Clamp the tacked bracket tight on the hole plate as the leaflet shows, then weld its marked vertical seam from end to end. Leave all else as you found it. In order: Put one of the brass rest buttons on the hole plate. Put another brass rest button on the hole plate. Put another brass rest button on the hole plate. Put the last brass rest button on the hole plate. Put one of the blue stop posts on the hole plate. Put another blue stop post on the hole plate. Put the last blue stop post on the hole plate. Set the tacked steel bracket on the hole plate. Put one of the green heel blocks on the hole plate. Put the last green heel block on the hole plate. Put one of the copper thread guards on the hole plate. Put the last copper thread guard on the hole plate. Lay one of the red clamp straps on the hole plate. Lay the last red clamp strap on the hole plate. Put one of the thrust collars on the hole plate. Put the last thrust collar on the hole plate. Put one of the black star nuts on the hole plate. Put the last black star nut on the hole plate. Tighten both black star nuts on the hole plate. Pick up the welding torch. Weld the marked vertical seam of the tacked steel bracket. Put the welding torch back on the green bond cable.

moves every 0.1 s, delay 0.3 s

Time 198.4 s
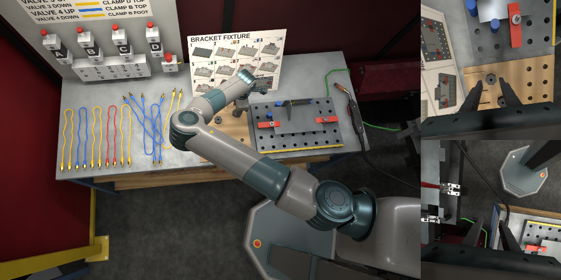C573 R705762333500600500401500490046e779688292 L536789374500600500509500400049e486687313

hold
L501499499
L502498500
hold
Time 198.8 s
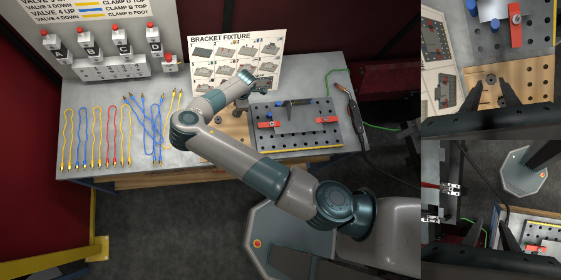C573 R705762333500600500401500490046e779688292 L536789374500600500509500400049e486687313

hold
hold
L501508499e504501506
L500516498e505504507
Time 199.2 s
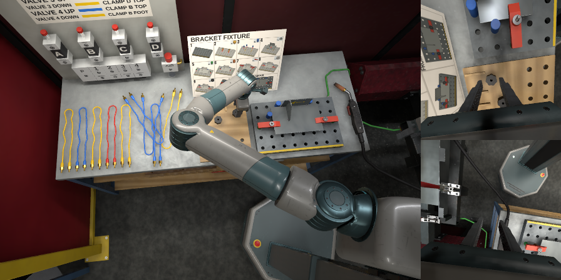C573 R705762333500600500401500490046e779688292 L536789374500600500509500400049e486687314

L500522498e507505510
L500522498
L501515499
hold
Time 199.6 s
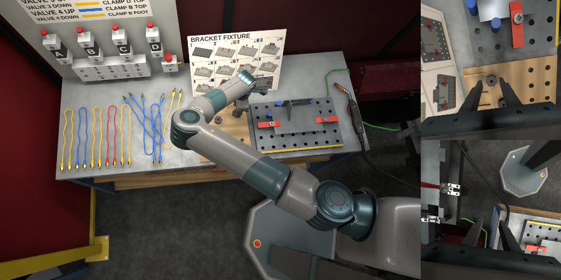C573 R705762333500600500401500490046e779688292 L536793374500600500509500400049e487688315

hold
L500500498500500500460
L500499498500500500460
L501499499500500500464
